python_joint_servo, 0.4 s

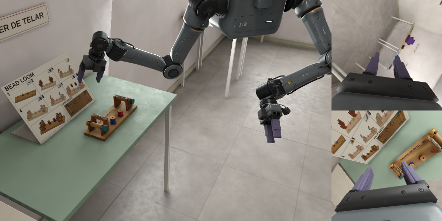R joints -15 12 96 109 9 -103 -113, -93 -736 274, -21 -32 -92, -23 94 -27, 80. L joints 50 11 -108 96 45 -64 -29, 480 -116 210, 83 -30 -47, 49 0 87, 41. Torso joints 701. Base. Camera 1187 -824 952, -77 28 -57, 33 94 1
right.servo_j([-0.254, 0.215, 1.667, 1.902, 0.155, -1.799, -1.976])
right.gripper.move(0.080)
left.servo_j([0.869, 0.193, -1.879, 1.670, 0.782, -1.112, -0.502])
left.gripper.move(0.041)
torso.move(0.701)
base.move(0.000, 0.000, 0.000)

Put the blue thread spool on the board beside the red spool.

finish()
